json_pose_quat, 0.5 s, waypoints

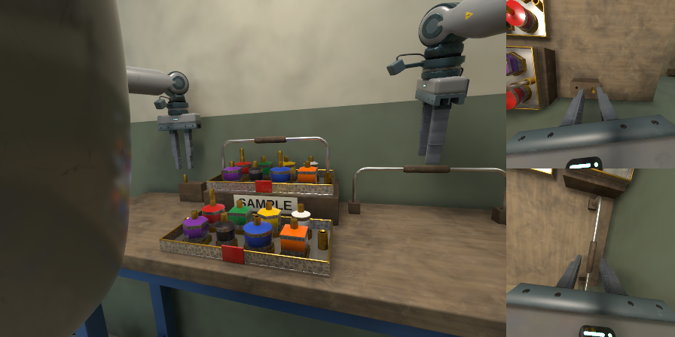R 643 -466 155, 17 -2 -99, 98 -10 17, 46. L 736 207 125, -1 0 -100, -9 100 0, 30. Camera 30 -207 256, 95 24 -20, 23 -97 -6
{"right": {"position": [0.643, -0.466, 0.155], "rotation": [0.064, 0.741, 0.666, 0.057], "gripper": 0.046}, "left": {"position": [0.736, 0.207, 0.125], "rotation": [0.006, 0.043, -0.999, 0.001], "gripper": 0.030}}

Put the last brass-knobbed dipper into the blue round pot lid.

{"right": {"position": [0.643, -0.466, 0.156]}, "left": {"position": [0.742, 0.213, 0.083], "rotation": [-0.001, 0.042, -0.999, 0.002]}}
